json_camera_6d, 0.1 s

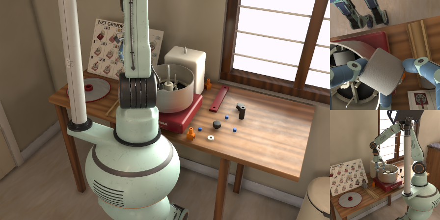R -135 -206 1445, 3 92 39, -38 -36 85, 54, tips 0 -35 146, 30 19 146, -29 18 146. Base. Camera 979, -2 -79 -61
{"arm": {"position": [-0.135, -0.206, 1.445], "rotation": [-0.925, 0.173, -0.339, -0.380, -0.355, 0.854], "gripper": 0.054, "thumb": [0.000, -0.035, 0.146], "index": [0.030, 0.019, 0.146], "middle": [-0.029, 0.018, 0.146]}, "base": [0.000, 0.000, 0.000]}

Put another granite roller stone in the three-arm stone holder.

{"arm": {"position": [-0.096, -0.232, 1.421], "rotation": [-0.779, 0.280, -0.561, -0.622, -0.235, 0.747], "gripper": 0.039, "thumb": [0.000, -0.003, 0.131], "index": [-0.009, -0.006, 0.121], "middle": [0.009, -0.007, 0.120]}, "base": [0.000, 0.000, 0.000]}
